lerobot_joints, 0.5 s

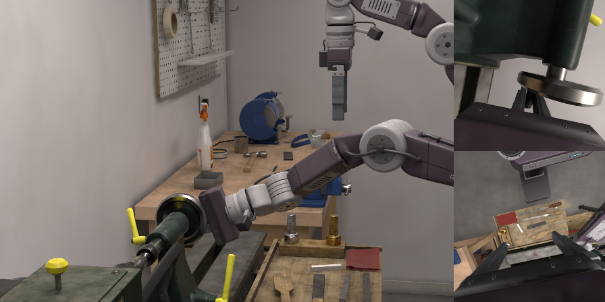R joints 1 22 49 0 109 -1, 429 -197 409, 0 0 -100, 0 100 0, 110. L joints -21 67 58 -111 30 32, 774 42 180, 93 14 -34, 35 0 94, 17. Torso joints 715. Camera 334 1461 646, 21 -96 -19, -98 -21 -2
{"right_j1.pos": 1.3, "right_j2.pos": 22.3, "right_j3.pos": 48.6, "right_j4.pos": 0.0, "right_j5.pos": 109.2, "right_j6.pos": -1.3, "right_grip.pos": 100, "left_j1.pos": -21.2, "left_j2.pos": 67.1, "left_j3.pos": 57.5, "left_j4.pos": -111.4, "left_j5.pos": 30.1, "left_j6.pos": 32.4, "left_grip.pos": 15, "t1.pos": 714.7}

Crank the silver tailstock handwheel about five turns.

{"right_j1.pos": 1.3, "right_j2.pos": 21.5, "right_j3.pos": 49.6, "right_j4.pos": 0.0, "right_j5.pos": 108.9, "right_j6.pos": -1.3, "right_grip.pos": 100, "left_j1.pos": -24.8, "left_j2.pos": 51.9, "left_j3.pos": 87.3, "left_j4.pos": -126.0, "left_j5.pos": 39.8, "left_j6.pos": 52.8, "left_grip.pos": 12, "t1.pos": 714.9}
